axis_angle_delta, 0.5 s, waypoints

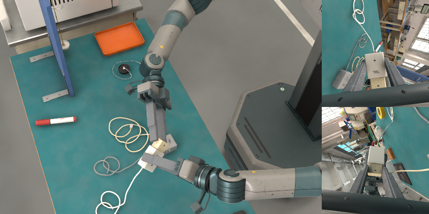R 790 204 158, 31 94 -13, -53 6 -85, 39. L 829 250 138, 54 -75 -38, 51 -7 86, 49. Camera 1038 789 1254, -23 -52 -82, -92 39 1

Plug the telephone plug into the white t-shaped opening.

right position: -0.6 -0.3 0.4; rotation: -0.19 -0.01 -0.98 0.9; gripper: 2.9
left position: -0.3 -0.4 0.1; rotation: -0.45 -0.03 -0.89 0.8; gripper: 3.9
